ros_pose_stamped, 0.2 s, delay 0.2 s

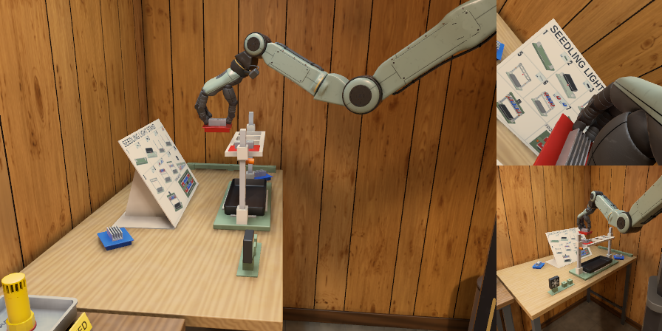R 547 601 304, 24 -5 -97, 23 97 1, 51, tips 20 21 148, 28 91 150, 5 91 150, -16 85 146. Base. Camera -667 800 489, 93 -23 -27, -24 -97 1
pose: {position: {x: 0.5467, y: 0.6006, z: 0.3038}, orientation: {x: 0.116, y: 0.986, z: -0.009, w: 0.123}}
gripper: {position: 0.0512}
thumb: {thumb_x: 0.0200, thumb_y: 0.0209, thumb_z: 0.1484}
index: {index_x: 0.0276, index_y: 0.0911, index_z: 0.1499}
middle: {middle_x: 0.0048, middle_y: 0.0913, middle_z: 0.1497}
ring: {ring_x: -0.0164, ring_y: 0.0850, ring_z: 0.1455}
base: {forward: 0.0000, left: 0.0000, turn_left: 0.000}

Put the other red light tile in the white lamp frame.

pose: {position: {x: 0.6118, y: 0.5300, z: 0.3239}, orientation: {x: 0.141, y: 0.981, z: -0.020, w: 0.132}}
gripper: {position: 0.0363}
thumb: {thumb_x: 0.0206, thumb_y: 0.0331, thumb_z: 0.1466}
index: {index_x: 0.0275, index_y: 0.0835, index_z: 0.1488}
middle: {middle_x: 0.0049, middle_y: 0.0858, middle_z: 0.1486}
